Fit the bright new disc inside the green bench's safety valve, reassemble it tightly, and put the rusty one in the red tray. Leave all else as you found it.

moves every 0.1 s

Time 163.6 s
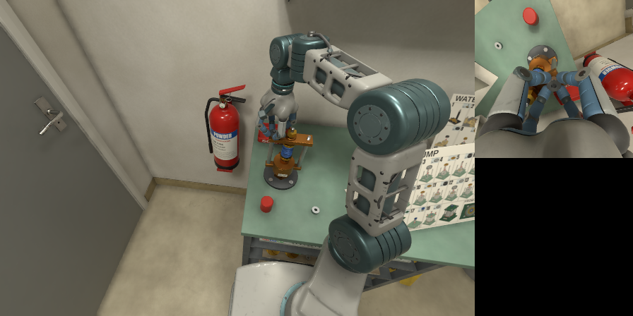C552 R531622375500600500495500600020t500480656i520500657m500520657r480500657e559551309

R500499500500561500500
R500499500500560500500
R500500500500560500500e500500500
R500499500500560500500
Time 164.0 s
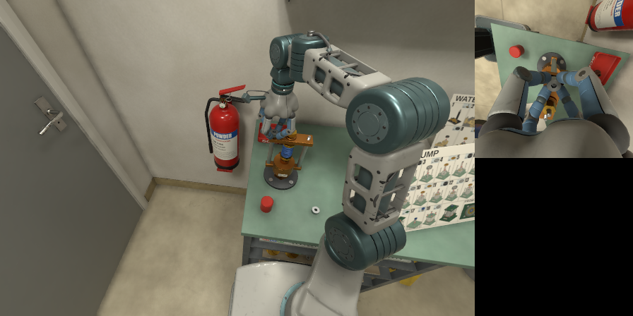C552 R531622375500600500575500566020t500480656i520500657m500520657r480500657e559551309

R500499500500560500500
R500500500500560500500
R500500500500560500500
R500500500500561500500
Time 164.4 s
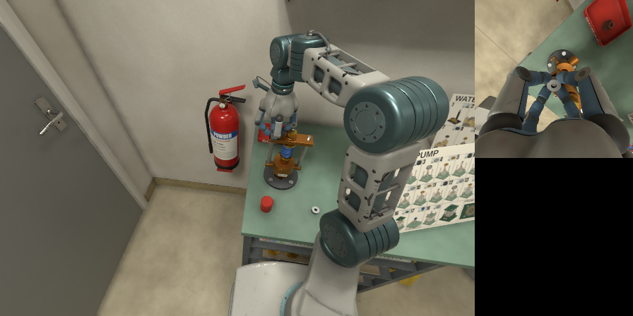C552 R531622375500600500600500495021t500480656i520500657m500520657r480500657e557550308

R500500500500560500500
R500500500500554500500e499499500
R500500500500546500500t500509496i484500492m500484492r516500492
R500499500500527500500t500503499i494500498m500495498r505500498
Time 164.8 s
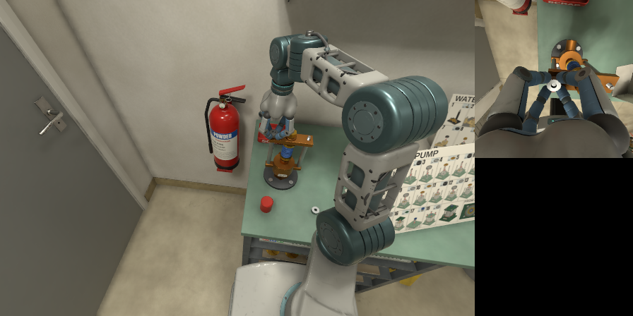C552 R531623375500600500566500425021t500480657i520500657m500520657r480500657e556549308

R500498500500507500500t500499500i501500500m500501500r499500500
R500496500500483500500t500497500i503500500m500503500r497500500
R500494500500463500500t500496500i504500500m500504500r496500500
R500496500500449500500
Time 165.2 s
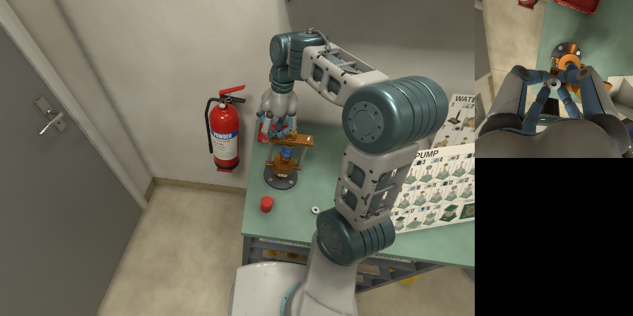C552 R531621375500600500584500446029t500476657i523500658m500524657r476500657e556549308

R500499500500443500500t500499500i503500500
R500500500500440500500t500499500m500502500r498500500
R500500500499440500500t500499500
R500500500499440500500i501500500
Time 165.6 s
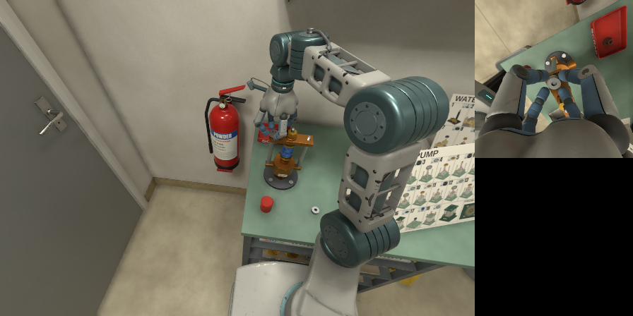C552 R531621375500600500595500531032t500475657i526500658m500526658r474500657e557550308

R500500500500440500500t500499501
R500500500500440500500e506504502
R500500500500440500500t500499500
R501500500500440500500
